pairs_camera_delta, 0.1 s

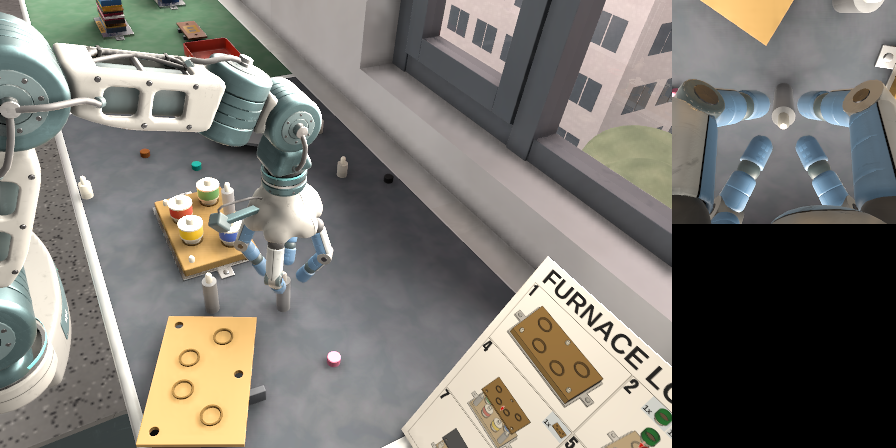R -79 68 814, -7 76 64, 15 -63 76, 39, tips 0 -29 157, 29 0 157, 0 29 158, -28 0 157. Base. Camera 667, 6 -76 -64

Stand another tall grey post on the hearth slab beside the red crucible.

position x=-2 y=+16 z=+13 rotation rx=+0.0 ry=+0.1 rz=+0.0 thumb thumb_x=+0 thumb_y=+0 thumb_z=+0 index index_x=+1 index_y=+0 index_z=-1 middle middle_x=+0 middle_y=+1 middle_z=-1 ring ring_x=+0 ring_y=+0 ring_z=+0 | base forward=+0 left=+0 turn_left=+0.0
